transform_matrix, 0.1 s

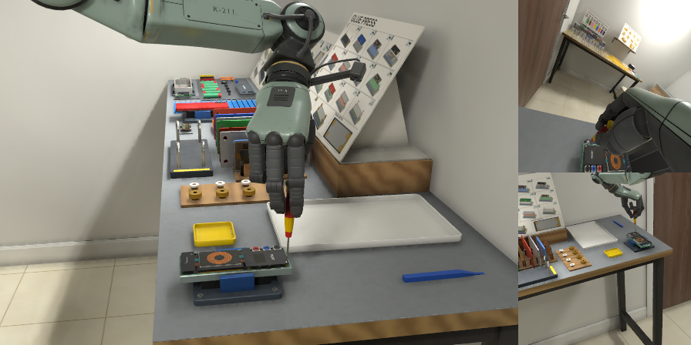R 629 -239 133, -7 -11 -99, -72 -69 12, 1, tips 21 45 149, 31 67 150, 8 63 149, -13 50 71. Base. Camera 245 -787 425, 49 80 -35, 85 -52 0
matrix: 0.693 -0.718 -0.068 0.629 -0.720 -0.685 -0.109 -0.239 0.031 0.125 -0.992 0.133; gripper: 0.001; thumb: 0.021 0.045 0.149; index: 0.031 0.067 0.150; middle: 0.008 0.063 0.149; ring: -0.013 0.050 0.071
base: 0.000 0.000 0.000

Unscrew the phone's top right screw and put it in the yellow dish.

matrix: 0.696 -0.714 -0.069 0.629 -0.717 -0.688 -0.109 -0.239 0.030 0.125 -0.992 0.132; gripper: 0.000; thumb: 0.022 0.050 0.147; index: 0.029 0.060 0.148; middle: 0.008 0.063 0.150; ring: -0.013 0.051 0.070
